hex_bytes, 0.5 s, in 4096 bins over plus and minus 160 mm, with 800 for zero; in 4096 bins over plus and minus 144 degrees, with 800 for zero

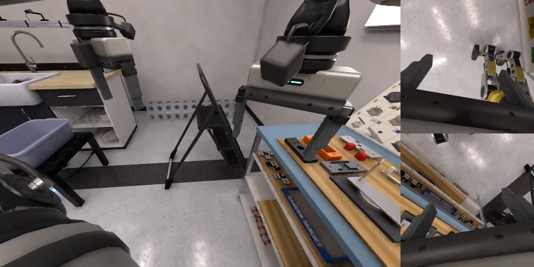R 125 152 187, 0 100 0, -86 0 50, 110. L -191 124 310, 0 100 0, 86 0 -50, 110. Base. Head 30 36. Camera 452, 0 59 81, 100 0 0

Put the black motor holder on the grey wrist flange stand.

7FB7FC8008008008000008108028018008008000008D2804811800800
